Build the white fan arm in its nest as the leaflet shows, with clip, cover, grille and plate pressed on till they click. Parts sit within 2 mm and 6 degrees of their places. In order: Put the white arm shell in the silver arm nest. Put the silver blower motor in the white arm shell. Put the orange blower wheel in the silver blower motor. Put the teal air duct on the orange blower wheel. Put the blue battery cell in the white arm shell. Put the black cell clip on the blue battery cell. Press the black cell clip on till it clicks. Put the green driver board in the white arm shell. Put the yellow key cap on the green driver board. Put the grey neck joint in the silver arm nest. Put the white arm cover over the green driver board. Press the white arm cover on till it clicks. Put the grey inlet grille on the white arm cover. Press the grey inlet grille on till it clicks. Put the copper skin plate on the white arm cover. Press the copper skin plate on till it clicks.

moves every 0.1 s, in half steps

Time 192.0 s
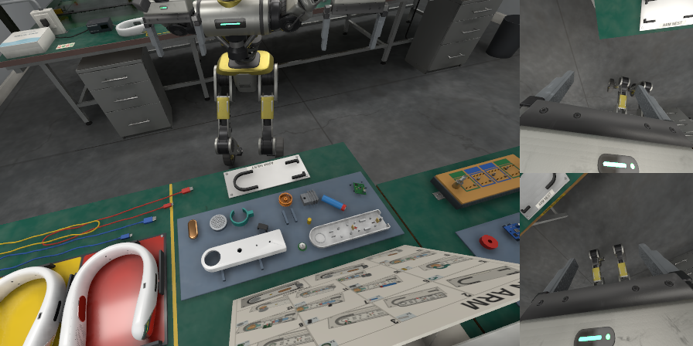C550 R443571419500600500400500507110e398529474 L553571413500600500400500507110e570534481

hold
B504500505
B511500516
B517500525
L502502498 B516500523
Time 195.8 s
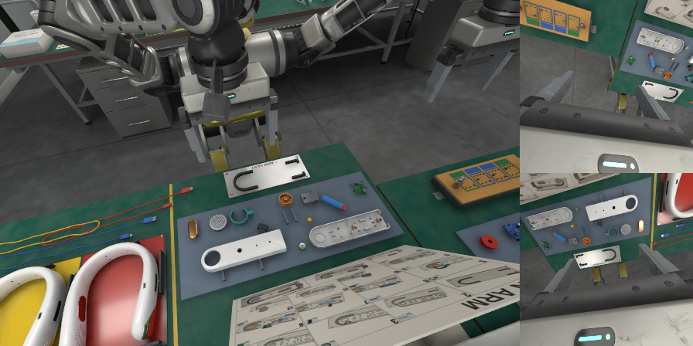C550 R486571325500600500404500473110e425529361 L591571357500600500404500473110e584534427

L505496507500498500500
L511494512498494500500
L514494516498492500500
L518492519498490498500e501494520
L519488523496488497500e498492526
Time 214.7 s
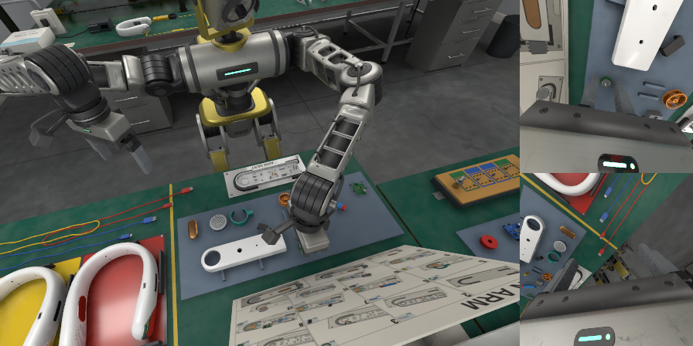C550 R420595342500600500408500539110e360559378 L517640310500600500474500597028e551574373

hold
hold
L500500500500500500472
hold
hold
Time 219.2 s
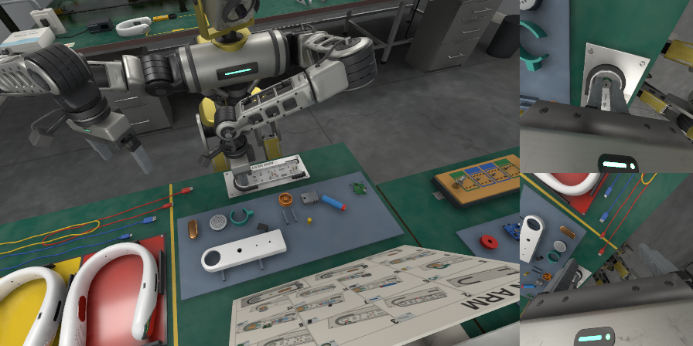C550 R420595342500600500408500539110e360559378 L480640361504600501474500597014e545562373

L500508500499500510500
L502512500
L502516500
L502520500e496504497
L502520502e494504497
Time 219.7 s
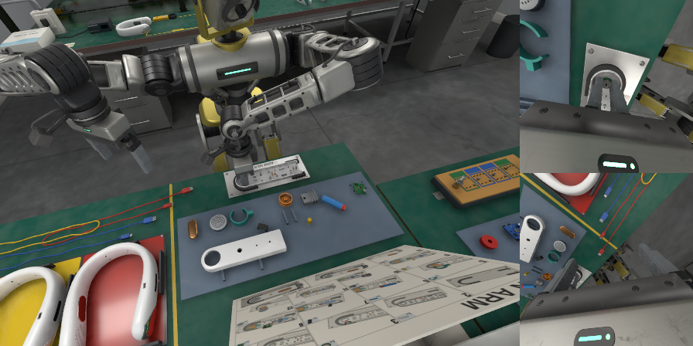C550 R420595342500600500408500539110e360559378 L480640361500600500474500597014e547562374

Le496506497
hold
hold
L502510502
L502502502
L502500502
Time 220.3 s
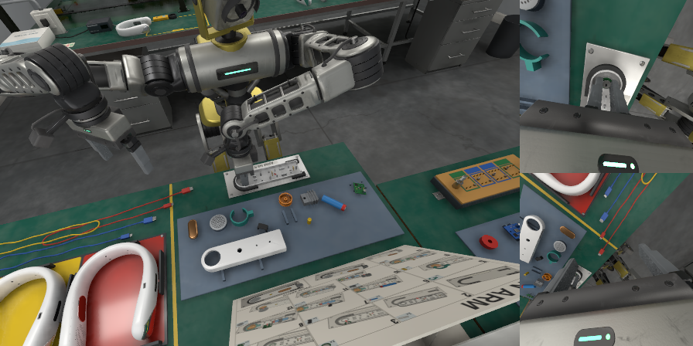C550 R420595342500600500408500539110e360559378 L480640361500600500474500597014e547562374

L502500500500500500510
L502500500500500500507
hold
L500500500
L500498500
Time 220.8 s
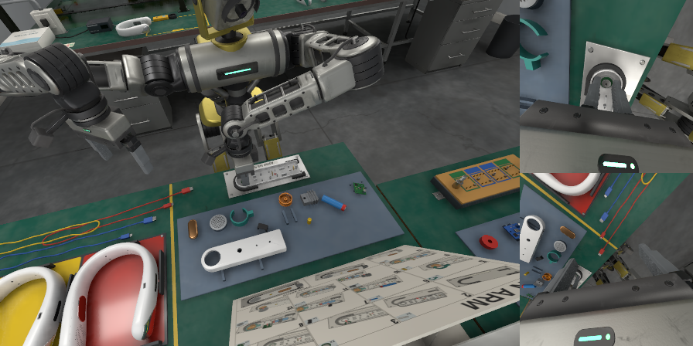C550 R420595342500600500408500539110e360559378 L480640361500600500474500597021e547562374

L500486500
L502470498500500500506
L516458490
L533454478500500498512
L555466465
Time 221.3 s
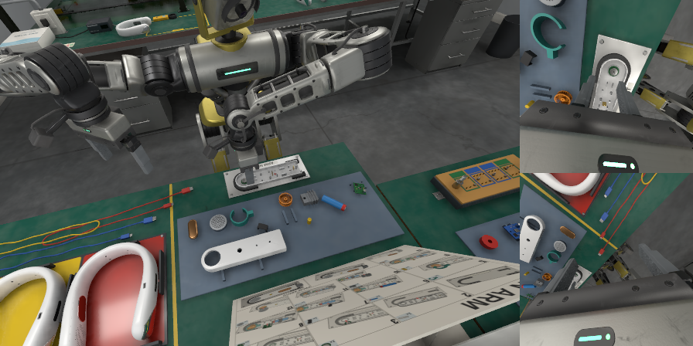C550 R420595342500600500408500539110e360559378 L485631358500600500474500597039e551558376

L571484455500500500513e554498522
L580496450e555502524
L580500450500500500510
L573506454
L562514460
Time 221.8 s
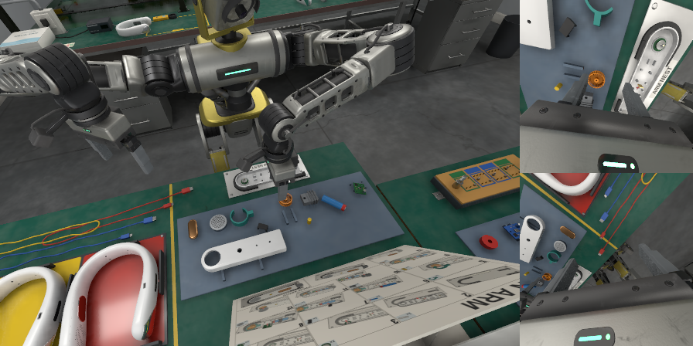C550 R420595342500600500408500539110e360559378 L506631345500600500474500597062e565560382

L538522477
L515524492
L502516498
hold
hold
hold
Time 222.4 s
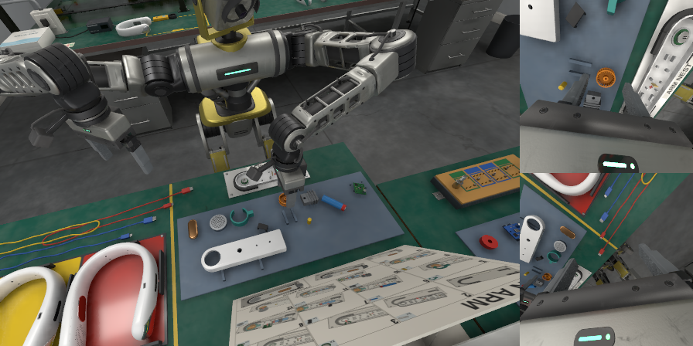C550 R420595342500600500408500539110e360559378 L509634344500600500474500597062e568563383

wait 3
L500510498500500500494
L500522498
L500524500500500500494
L500520500
L500512500
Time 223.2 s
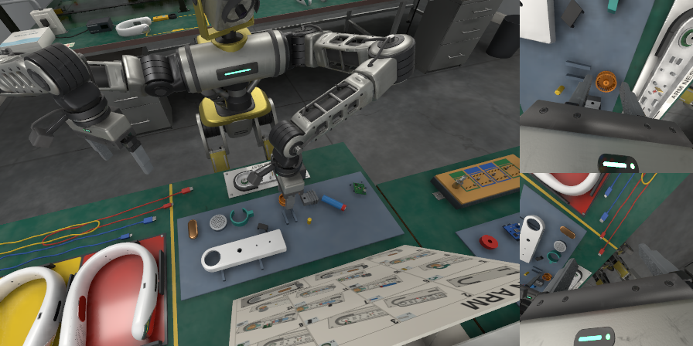C550 R420595342500600500408500539110e360559378 L509639343500600500474500597050e567565382

hold
L500502500500500500494
hold
L500502500500500500494
hold
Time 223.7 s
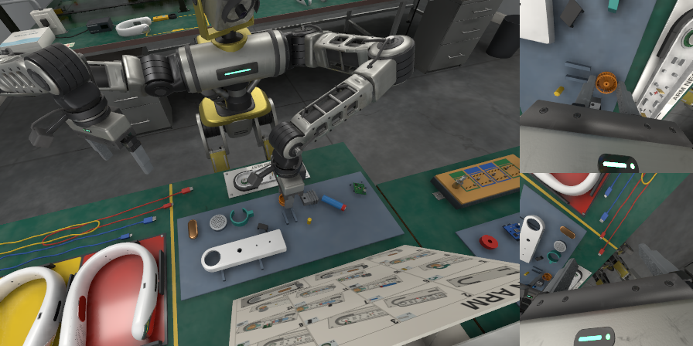C550 R420595342500600500408500539110e360559378 L509640343500600500474500597038e567566382

L500500500500500500494
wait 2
L500498500500500500494
hold
L500500500
hold
L500498500
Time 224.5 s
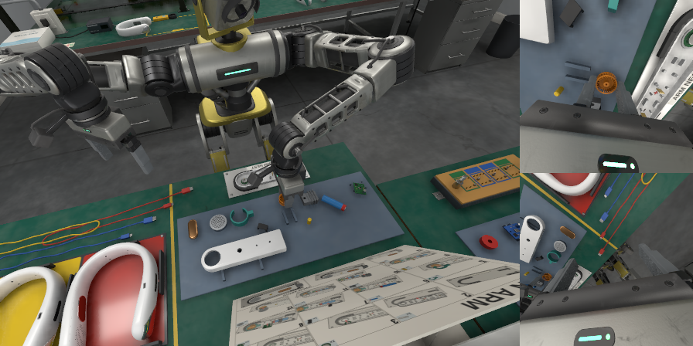C550 R420595342500600500408500539110e360559378 L509639343500600500474500597035e567566382

L500486500e498488502
L496474501e497480504
L479464509e490478501
L457462516e475480492
L436474525e460482484
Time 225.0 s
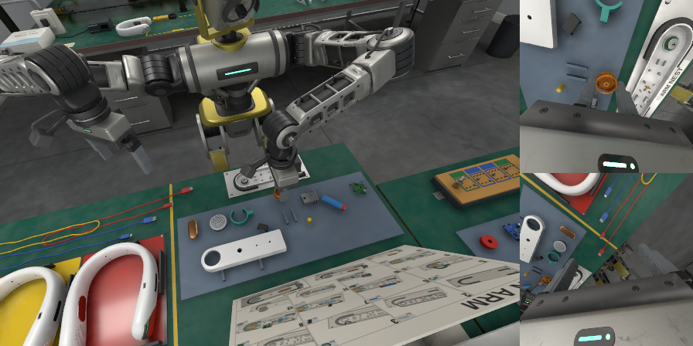C550 R420595342500600500408500539110e360559378 L505632345500600500474501597035e565561381

L421490531e448486479
L421500529e446492478
L432504527e450498481
L453508518e465502487
L474512511
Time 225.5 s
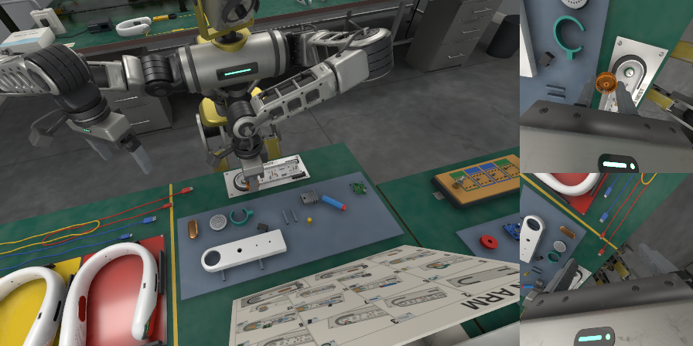C550 R420595342500600500408500539110e361559378 L486632352501600499474501597035e552559376

hold
L498502502
hold
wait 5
L495502509
L489502521
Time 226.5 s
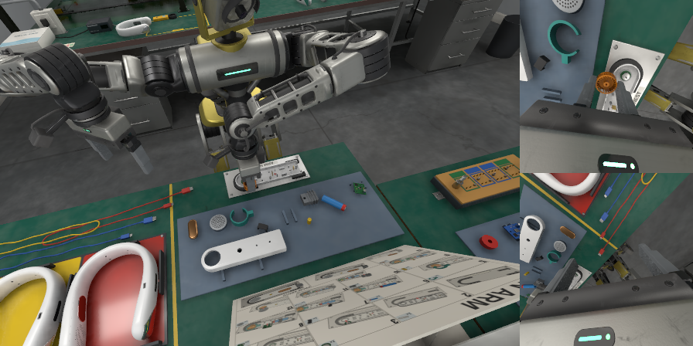C550 R420595342500600500408500539110e361559378 L485633353500600500474500596035e551560376

L483502532
L481502536
L484506528
L489508519
L495506509502500500500
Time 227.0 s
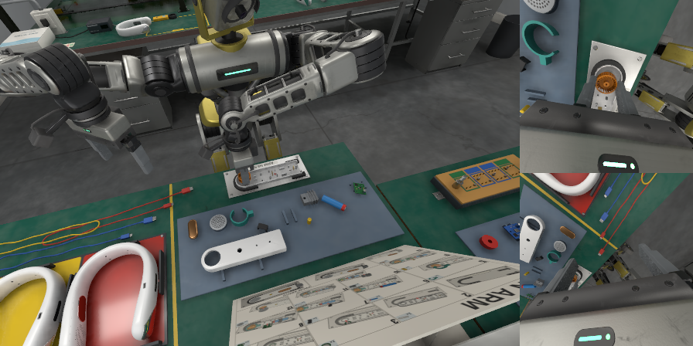C550 R420595342500600500408500539110e361559378 L480634361500600499474501597035e548559375

hold
L500504500
L500508500
L500512500
L500512500
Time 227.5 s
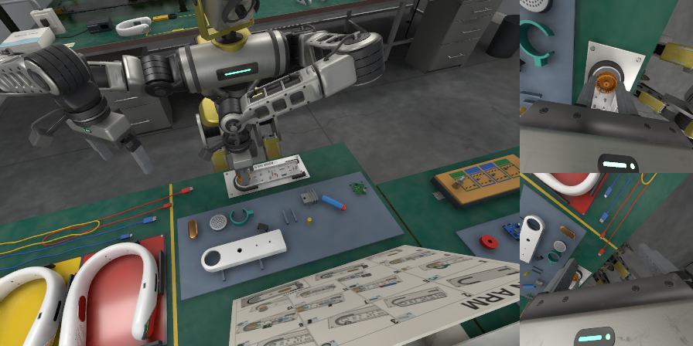C550 R420595342500600500408500539110e361559378 L480636361500600500474500597035e548560375

L500510500
L500508500
L500508500
L500506500
hold
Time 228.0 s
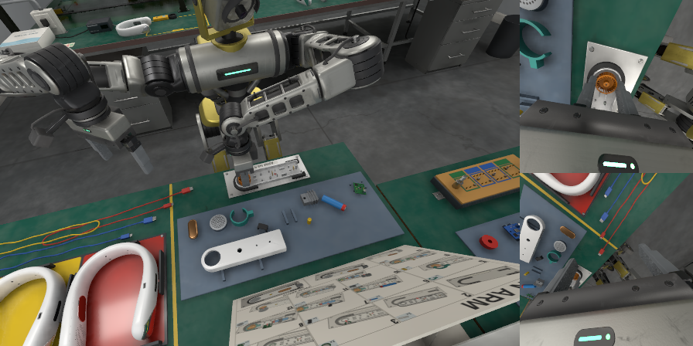C550 R420595342500600500408500539110e361559378 L480638361500600500474500597035e548561374

hold
L500502500
L500500500500500500510e500492502
L500500500500500500509
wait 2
L500498500
L500484500
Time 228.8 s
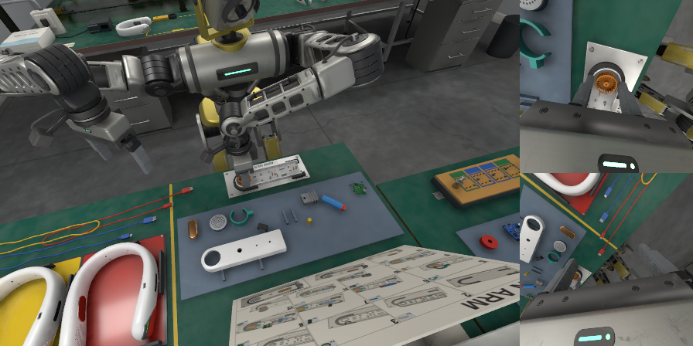C550 R420595342500600500408500539110e360559378 L480638361500600500474500597044e547560374

L503470494500500500497
L508464471
L512466443500500500497
L517478420
L519492408e491514493
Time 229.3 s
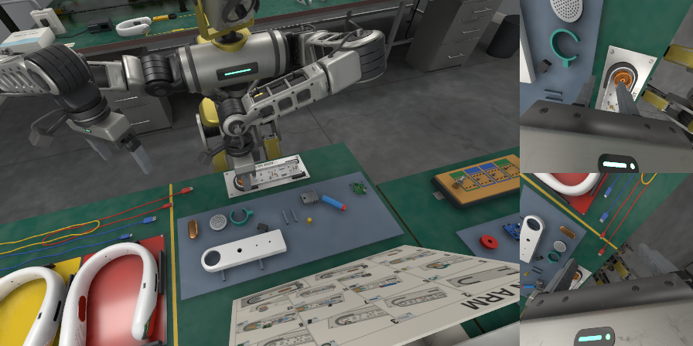C550 R420595342500600500408500539110e360559378 L482630353500600500474500597038e549560375

L519504410e483518490
L517510422e483520490
L511518449
L505524478498500500497
L501516494
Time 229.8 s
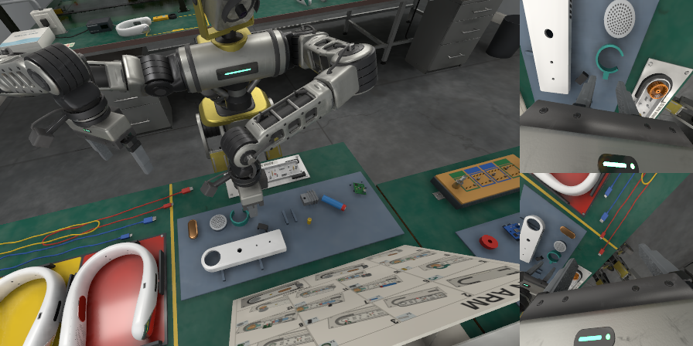C550 R420595342500600500408500539110e360559378 L487633333500600500474500597035e545565373

L500506498
hold
hold
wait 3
L500510500500500500493
L500520500
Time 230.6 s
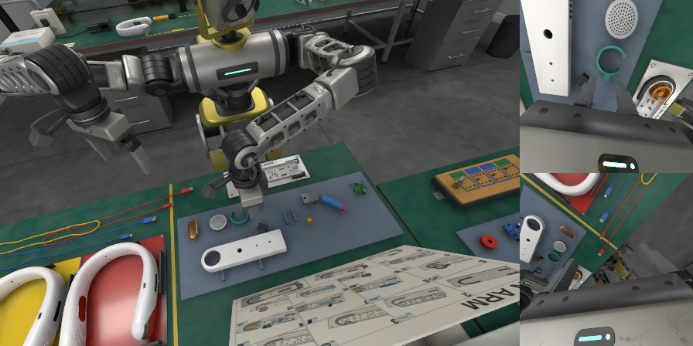C550 R420595342500600500408500539110e360559378 L487635333500600500474500597030e545566373

L500524500500502500493
L500520500500502500493
L500512500
hold
hold
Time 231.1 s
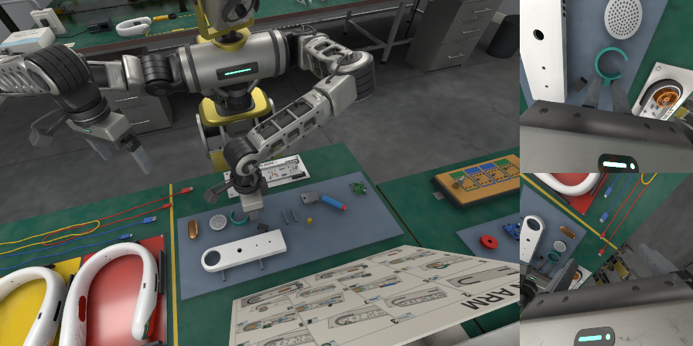C550 R420595342500600500408500539110e360559378 L487639333500600500475500597021e545568372

L500500500500500500493
hold
L500500500500500500495
hold
L500500500500500500497
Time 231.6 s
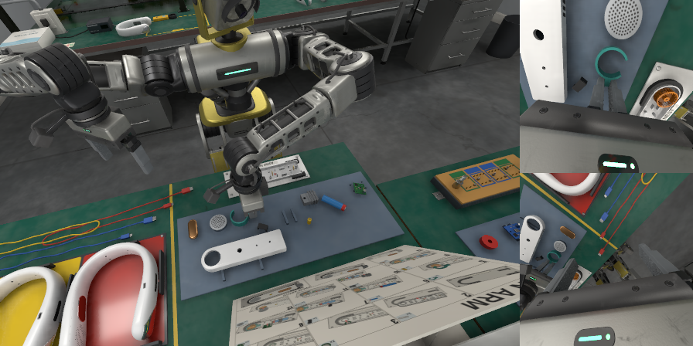C550 R420595342500600500408500539110e360559378 L487639333500600500475500597009e545568372

hold
L500500500500500500497
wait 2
L500484500
L501468504
L504462531e518468513
L506466561e532462519
